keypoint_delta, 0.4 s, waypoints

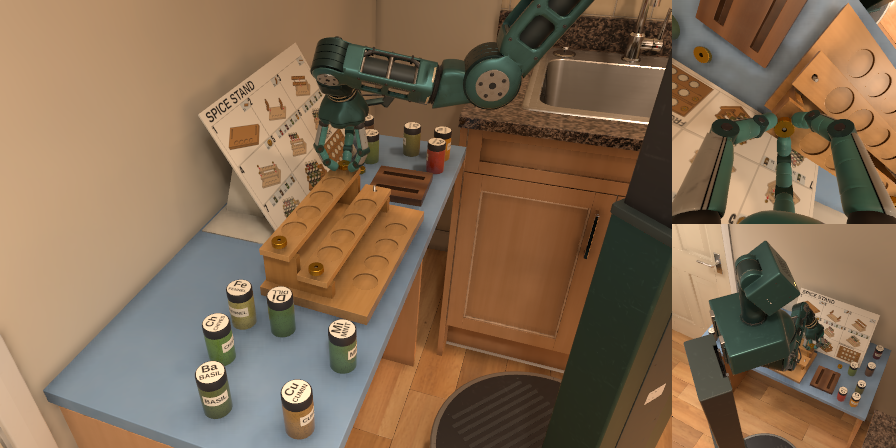R 2 562 1023, 0 100 1, -24 1 -97, 23, tips 0 -19 152, 17 10 152, -19 11 152. Base. Camera 680, -2 57 82, 100 3 0

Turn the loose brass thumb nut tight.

R500501499488500506510500494t500497500i501501499m500501499 B500500500
